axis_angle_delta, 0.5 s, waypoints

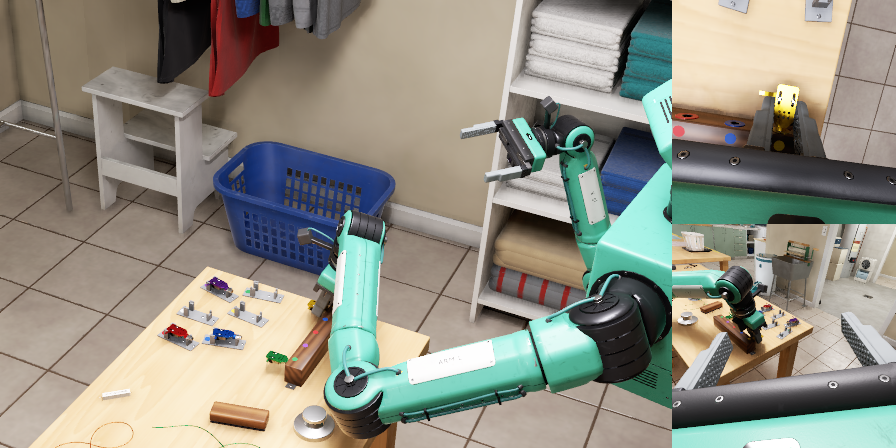R 503 -152 287, 61 79 -7, 77 -56 29, 110. L 654 160 33, 34 5 -94, 17 -99 0, 19. Camera -241 1585 1321, 44 -71 -55, -83 -55 5

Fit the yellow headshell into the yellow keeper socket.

right position: 0.0 0.0 0.0; rotation: -0.10 -0.99 -0.02 0.1
left position: -0.5 0.0 1.0; rotation: 0.81 0.45 -0.38 0.1; gripper: 3.8
